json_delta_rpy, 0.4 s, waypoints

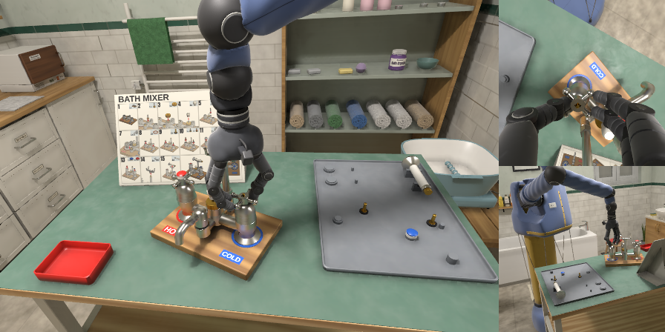R 708 -17 151, 0 0 -100, 15 99 0, 34, tips 0 -29 176, 15 28 178, -15 28 178. Base. Camera 227 146 552, 78 -31 -54, -40 -91 -6

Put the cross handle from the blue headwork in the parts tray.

{"arm": {"position": {"x": -0.2, "y": -0.4, "z": 13.3}, "rotation": {"roll": -0.1, "pitch": -0.1, "yaw": 0.0}, "grip": 0.13, "thumb": {"thumb_x": 0.0, "thumb_y": 9.8, "thumb_z": -2.9}, "index": {"index_x": 0.0, "index_y": -7.1, "index_z": -1.8}, "middle": {"middle_x": 0.0, "middle_y": -7.7, "middle_z": -1.9}}, "base": {"forward": 0.0, "left": 0.1, "turn_left": 0.0}}
